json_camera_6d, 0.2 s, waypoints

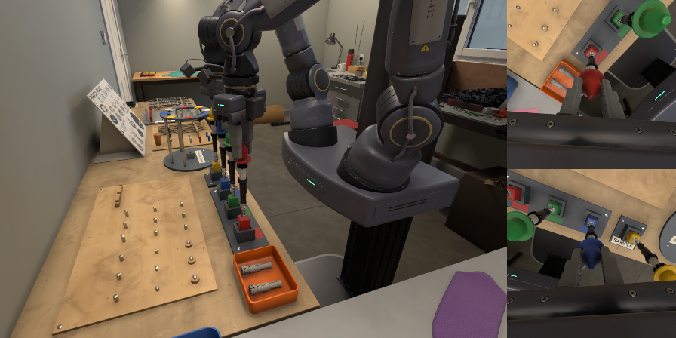R -88 -126 751, 0 89 45, -69 -33 64, 24. L -24 -41 582, 0 89 45, 60 -36 72, 24. Base. Camera 1230, 0 -89 -45
{"right": {"position": [-0.088, -0.126, 0.751], "rotation": [-0.720, 0.311, -0.620, -0.694, -0.327, 0.642], "gripper": 0.024}, "left": {"position": [-0.024, -0.041, 0.582], "rotation": [-0.803, -0.263, 0.535, 0.596, -0.361, 0.717], "gripper": 0.024}, "base": [0.000, 0.000, 0.000]}

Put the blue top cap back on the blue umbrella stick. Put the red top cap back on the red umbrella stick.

{"right": {"position": [-0.088, -0.125, 0.751], "rotation": [-0.996, -0.031, 0.078, 0.083, -0.445, 0.891], "gripper": 0.018}, "left": {"position": [-0.024, -0.041, 0.583], "rotation": [-0.094, -0.446, 0.890, 0.996, -0.046, 0.082], "gripper": 0.018}, "base": [0.001, 0.000, 0.000]}
